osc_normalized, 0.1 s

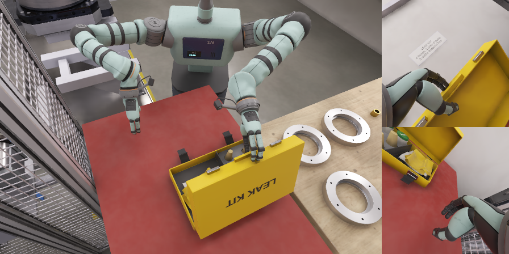R 555 -232 123, 0 0 -100, 99 14 0, 34, tips 13 16 104, 18 62 105, 4 63 105. L 729 132 263, 62 12 -78, -76 -14 -63, 40, tips 12 -13 105, 17 -66 106, 4 -66 106. Base. Camera 1039 -32 792, -59 0 -81, -5 100 3

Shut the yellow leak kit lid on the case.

[0.000, 0.000, 0.000, 0.000, 0.000, 0.000, 0.15, 0.000, 0.000, 0.000, 0.000, 0.000, 0.000, 0.000, 0.000, 0.000, 0.020, 0.001, -0.015, -0.006, -0.017, 0.013, -0.26, 0.000, 0.000, 0.000, 0.000, 0.000, 0.000, 0.000, -0.011, 0.004, 0.000, 0.000, 0.000]
